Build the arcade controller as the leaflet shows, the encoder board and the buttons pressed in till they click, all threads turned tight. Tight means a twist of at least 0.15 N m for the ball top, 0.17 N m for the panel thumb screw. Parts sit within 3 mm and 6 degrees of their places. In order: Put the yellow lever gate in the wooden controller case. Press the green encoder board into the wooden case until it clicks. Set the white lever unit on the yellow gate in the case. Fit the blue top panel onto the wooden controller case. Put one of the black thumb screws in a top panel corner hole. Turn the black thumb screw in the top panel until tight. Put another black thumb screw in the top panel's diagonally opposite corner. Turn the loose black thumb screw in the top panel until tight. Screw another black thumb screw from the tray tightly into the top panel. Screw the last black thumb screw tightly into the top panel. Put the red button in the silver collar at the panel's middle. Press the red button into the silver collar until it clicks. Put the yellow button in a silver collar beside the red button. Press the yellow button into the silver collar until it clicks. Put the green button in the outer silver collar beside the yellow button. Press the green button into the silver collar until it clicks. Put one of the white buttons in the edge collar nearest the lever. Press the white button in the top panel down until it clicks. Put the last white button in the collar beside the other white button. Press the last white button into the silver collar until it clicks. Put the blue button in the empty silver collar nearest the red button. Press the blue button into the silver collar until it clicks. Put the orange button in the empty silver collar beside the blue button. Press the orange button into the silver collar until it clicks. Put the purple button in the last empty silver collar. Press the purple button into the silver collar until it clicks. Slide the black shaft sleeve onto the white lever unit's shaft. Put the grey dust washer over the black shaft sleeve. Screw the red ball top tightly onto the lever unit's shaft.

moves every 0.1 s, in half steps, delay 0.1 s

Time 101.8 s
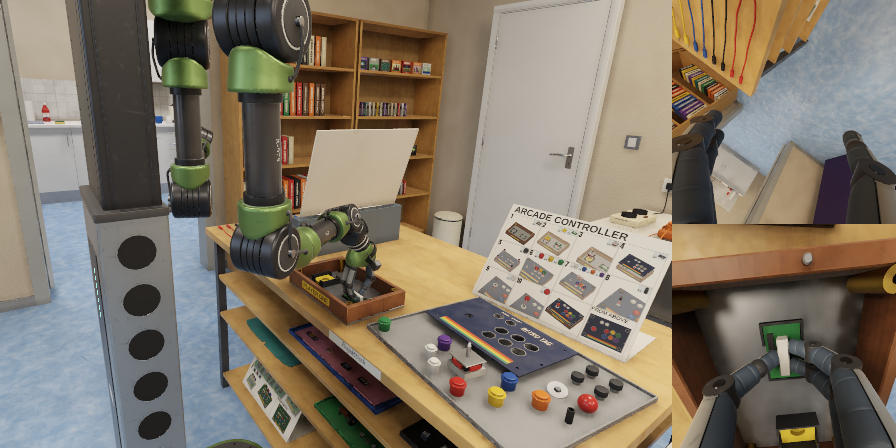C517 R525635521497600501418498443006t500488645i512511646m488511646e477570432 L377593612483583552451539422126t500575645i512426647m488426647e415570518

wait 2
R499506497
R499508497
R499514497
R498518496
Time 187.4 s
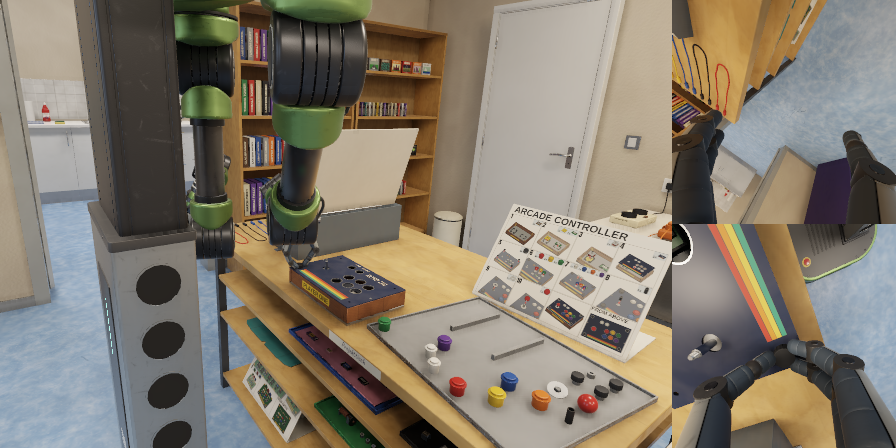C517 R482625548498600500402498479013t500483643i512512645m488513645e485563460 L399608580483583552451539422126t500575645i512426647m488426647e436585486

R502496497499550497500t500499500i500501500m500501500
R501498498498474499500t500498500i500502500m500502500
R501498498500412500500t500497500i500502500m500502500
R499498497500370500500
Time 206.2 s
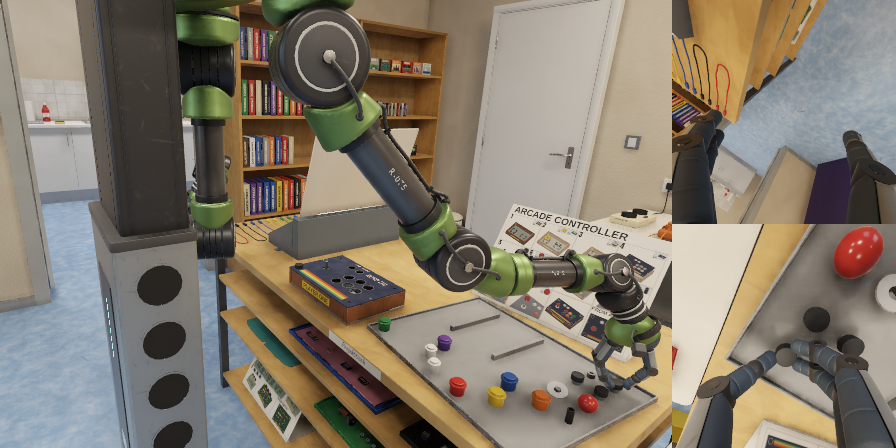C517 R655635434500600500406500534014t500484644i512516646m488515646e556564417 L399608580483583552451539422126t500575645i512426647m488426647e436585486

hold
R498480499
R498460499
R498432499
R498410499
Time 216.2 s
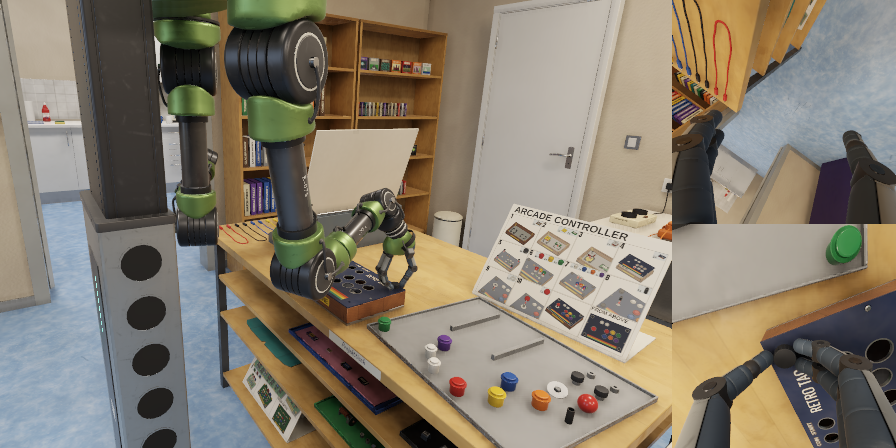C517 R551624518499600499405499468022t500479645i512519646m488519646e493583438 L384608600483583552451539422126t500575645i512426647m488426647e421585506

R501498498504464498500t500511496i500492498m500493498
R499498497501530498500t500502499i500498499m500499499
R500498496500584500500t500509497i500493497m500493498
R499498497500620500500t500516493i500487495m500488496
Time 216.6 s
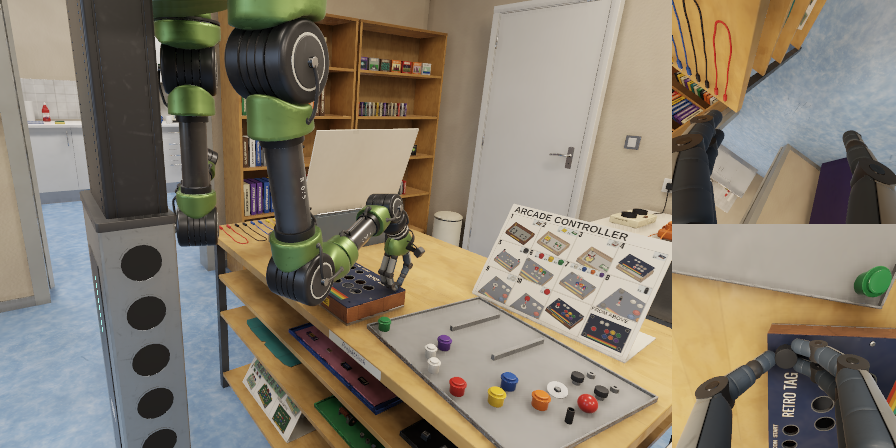C517 R551624518500600500425500434016t500483644i512516646m488517645e493584435 L384608600483583552451539422126t500575645i512426647m488426647e421585506

R499498497500634500500t500522490i500483494m500484494
R499496497501640498500i500485494
R500496496499640497500t500520491i500486495m500487495
R499496497498642499500t500518492i500487495
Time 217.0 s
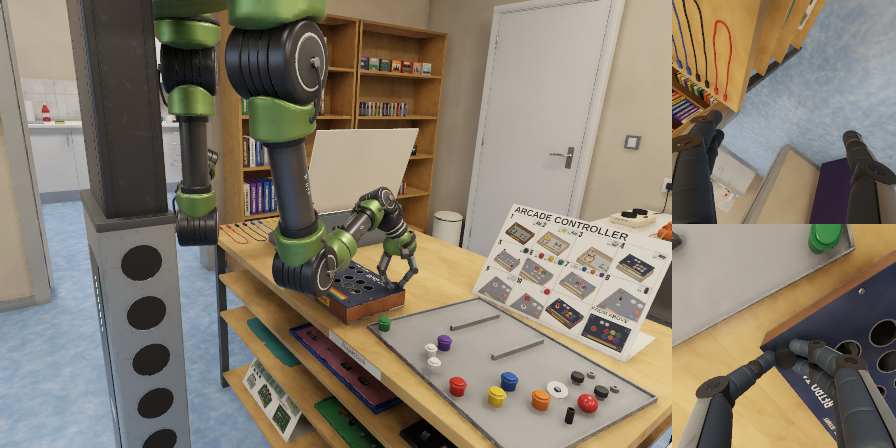C517 R551625518499600500400499497013t500484644i512514645m488515645e495582442 L384608600483583552451539422126t500575645i512426647m488426647e421585506

R499496497498634499500t500513495i500490497m500491497
R499496497498596499500t500504499i500496499m500497499
R499496497498544499500t500499500i500501500m500501500
R501498498498474499500t500498500i500502500m500502500
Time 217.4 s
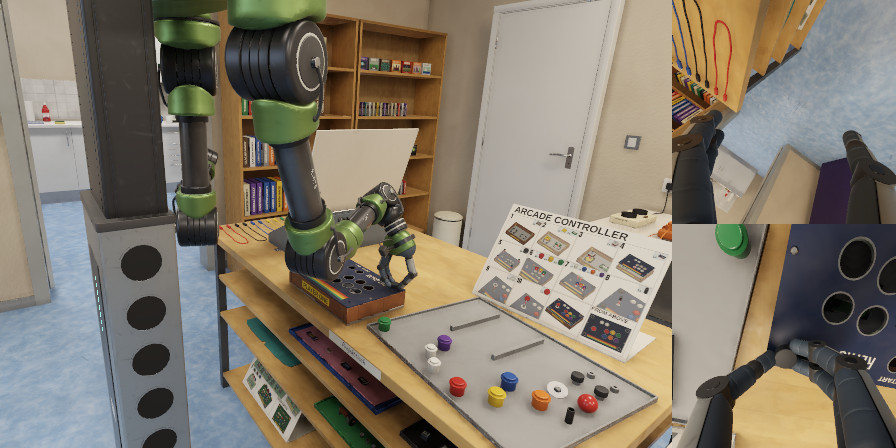C517 R551624518500600501423499564014t500484644i512515646m488515645e499579452 L384608600483583552451539422126t500575645i512426647m488426647e421585506

R500498500500418500500t500498500m500502500
R500498500500382500500
R499498497500366500500i500500499
R499498497500362500500t500500499
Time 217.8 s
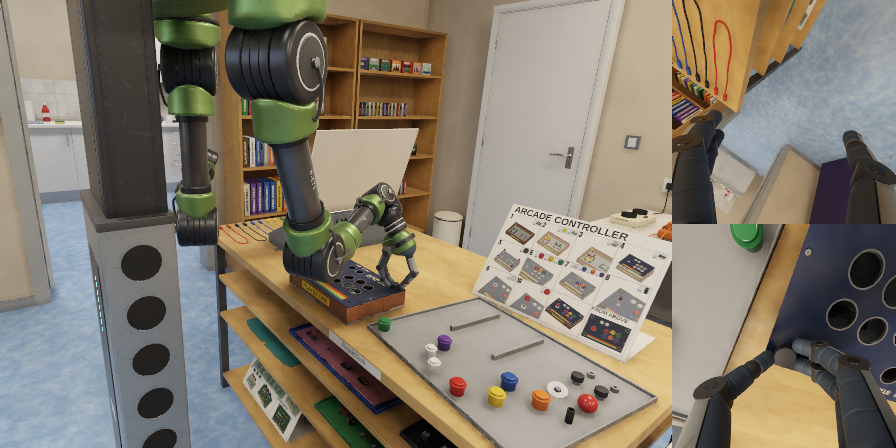C517 R551624518499600500409499540019t500481644i512517646m488517646e497580449 L384608600483583552451539422126t500575645i512426647m488426647e421585506

R501498498501360498500
R500498500501360498500
R500498500504368498500t500501502i500499502m500498501
R501498498504406498500i500498501
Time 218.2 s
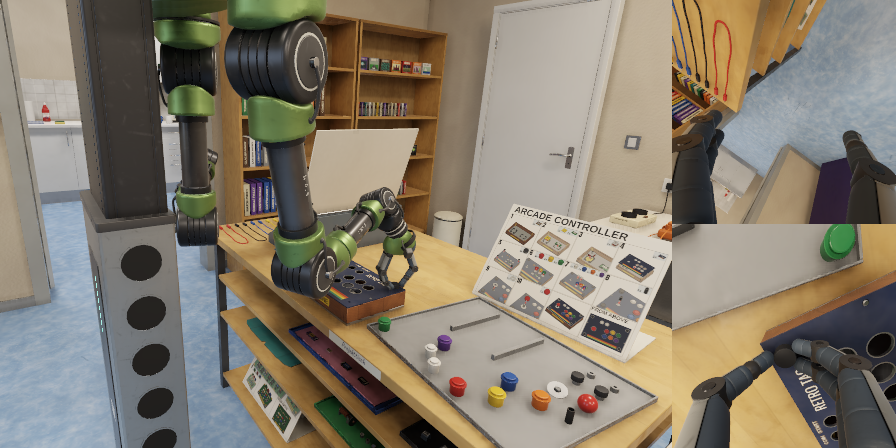C517 R551624518499600499407499464019t500481644i512517645m488518646e494583439 L384608600483583552451539422126t500575645i512426647m488426647e421585506

R501498498504458498500
R500500496501526498500t500503499i500497499m500497499
R500500496500582500500t500511495i500491496m500491496
R500500496500618500500t500513494i500489496m500489496
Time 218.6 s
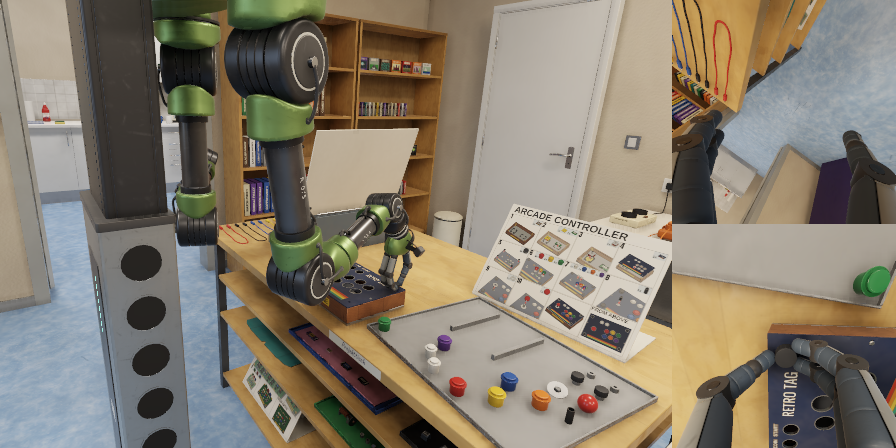C517 R551624518500600500424500435017t500482646i512517647m488516647e493584435 L384608600483583552451539422126t500575645i512426647m488426647e421585506

R501498498500634500500t500511495i500492497m500491497
R499498497501640498500t500511495i500492497
R499496497501642498500t500512495m500490496
R499496497499642497500t500513495i500490497m500488496
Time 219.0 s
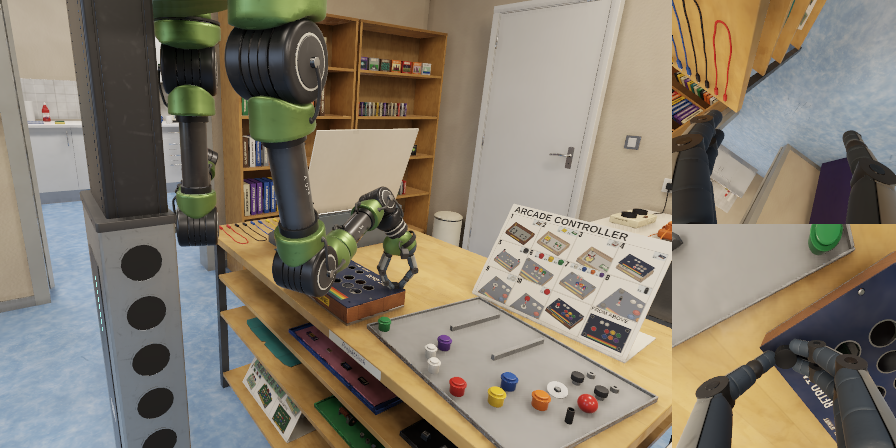C517 R551625518499600500400499497014t500484644i512514645m488515646e495582442 L384608600483583552451539422126t500575645i512426647m488426647e421585506

R499496497498634499500t500510496i500492498m500491497
R499496497498594499500t500503499i500497499m500497499
R501496498498544499500t500499500i500501500m500501500
R501498498500474500500t500498500i500502500m500502500
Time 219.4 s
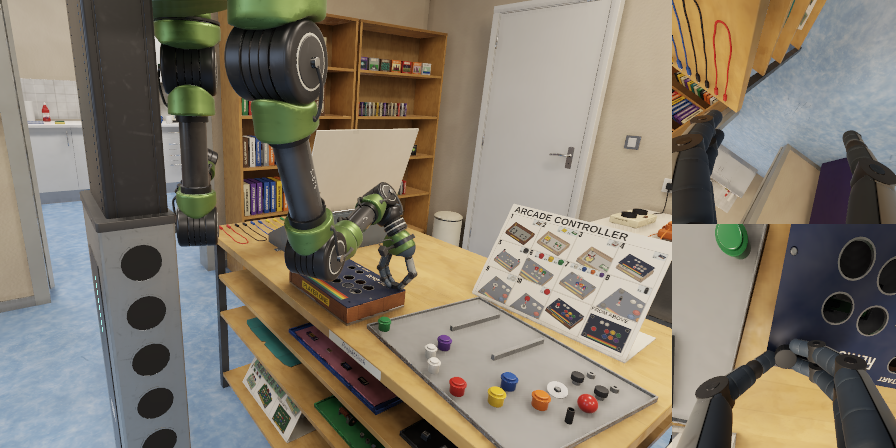C517 R551624518500600501424500564014t500483644i512515646m488515646e499579452 L384608600483583552451539422126t500575645i512426647m488426647e421585506

R501498498499418502500t500498500i500502500m500502500
R500498500499380502500
R500498500500364500500
R501498498501360498500m500501500
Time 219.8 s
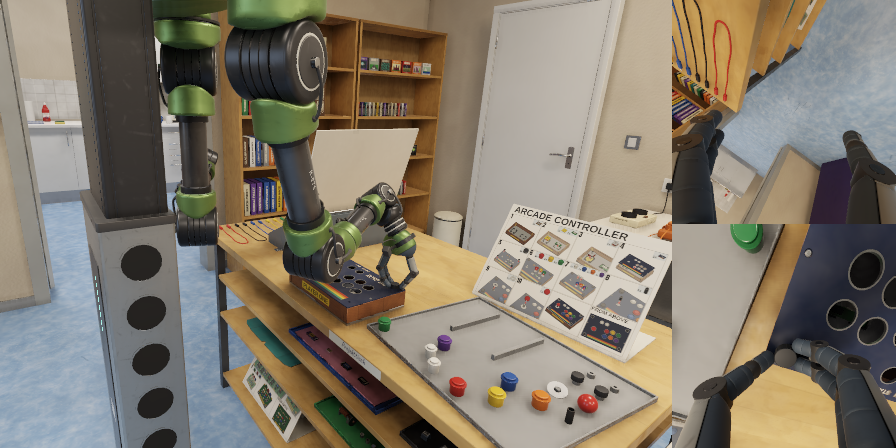C517 R551624518499600500409499541019t500481644i512517646m488518646e497580449 L384608600483583552451539422126t500575645i512426647m488426647e421585506

R501498498501360498500
R499498497501360498500
R500498500503368499500t500501501i500498500m500497500
R501498498504406498500t500502501
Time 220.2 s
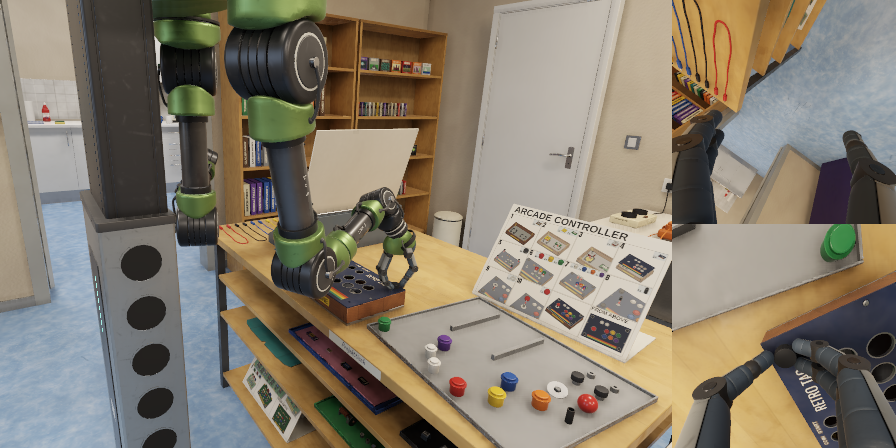C517 R551624518499600498407499464020t500481644i512517646m488518646e494583439 L384608600483583552451539422126t500575645i512426647m488426647e421585506

R502498501506458499500t500500501i500501501m500501501
R499500497503526499500t500505498i500496499m500496499
R499500497502582501500t500511495i500490497m500491497
R499500497500618500500t500514494i500488496m500488496
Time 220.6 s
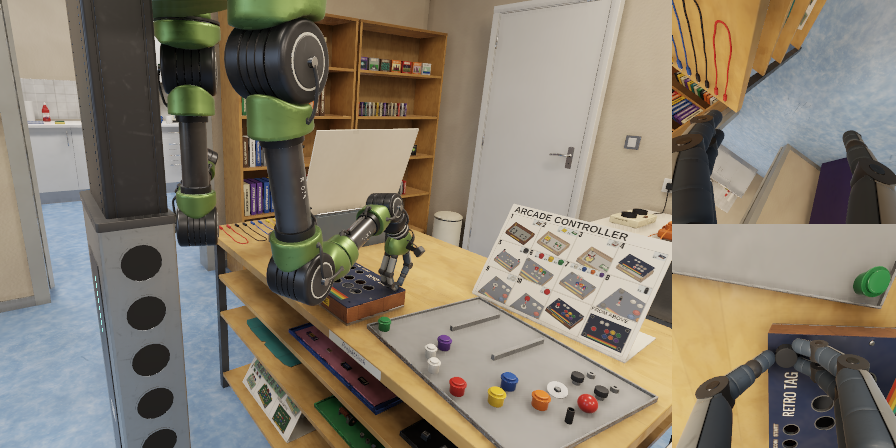C517 R551624518500600500424500434018t500482645i512517646m488517647e493584435 L384608600483583552451539422126t500575645i512426647m488426647e421585506

R499498497500634500500t500511496i500491497m500491497
R499498497499640497500t500512496i500491497m500491497
R500498496499642497500t500513495m500490496
R499498497499642497500t500514495i500490496m500489496
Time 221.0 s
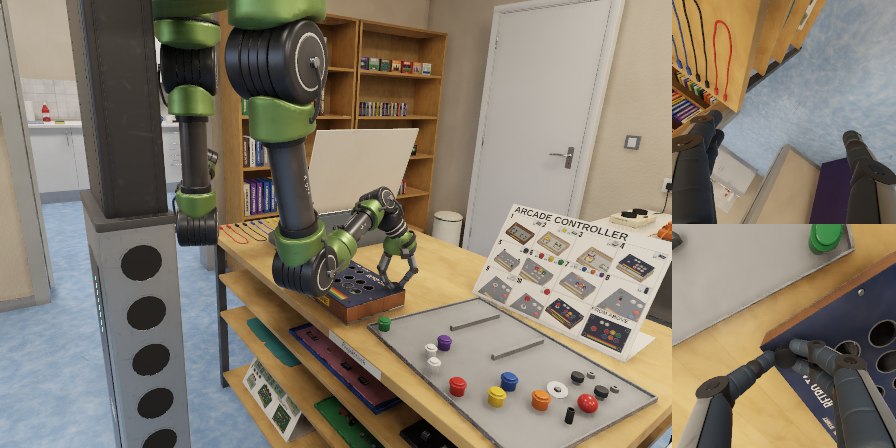C517 R551624518499600500401499487014t500484644i512514646m488515646e495582442 L384608600483583552451539422126t500575645i512426647m488426647e421585506

R499498497498634499500t500510496i500492497m500492497
R499498497498596499500t500503499i500497499m500497499
R501498498498546499500t500499500i500501500m500501500
R501498498498476499500t500498500i500502500m500502500
